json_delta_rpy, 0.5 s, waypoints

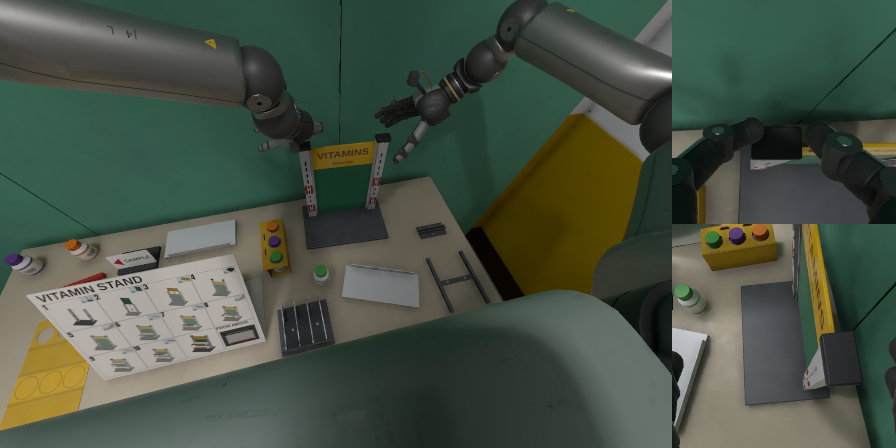R 610 -276 363, 9 69 -72, 99 -11 1, 126, tips 0 -74 145, 23 74 147, 0 73 147, -23 74 147. L 664 -53 371, 68 -19 -70, -15 -98 12, 25, tips 0 22 145, 23 -102 129, 0 -20 147, -23 -102 129. Base. Camera 125 -18 786, 52 -12 -84, -23 -97 0

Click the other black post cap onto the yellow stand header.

{"right": {"position": {"x": -58.4, "y": 7.5, "z": -39.2}, "rotation": {"roll": 3.5, "pitch": 4.6, "yaw": -15.4}, "grip": 0.77, "thumb": {"thumb_x": 0.0, "thumb_y": 15.3, "thumb_z": -0.3}, "index": {"index_x": 0.0, "index_y": -19.5, "index_z": -0.2}, "middle": {"middle_x": 0.0, "middle_y": -19.0, "middle_z": -0.1}, "ring": {"ring_x": 0.0, "ring_y": -3.6, "ring_z": -0.1}}, "left": {"position": {"x": -0.8, "y": 0.0, "z": 0.5}, "thumb": {"thumb_x": 0.0, "thumb_y": 0.1, "thumb_z": 0.3}, "index": {"index_x": 0.0, "index_y": -0.3, "index_z": 0.1}, "middle": {"middle_x": 0.0, "middle_y": 0.2, "middle_z": 0.0}, "ring": {"ring_x": 0.0, "ring_y": -0.1, "ring_z": -0.1}}, "base": {"forward": 0.2, "left": 0.0, "turn_left": 0.1}}
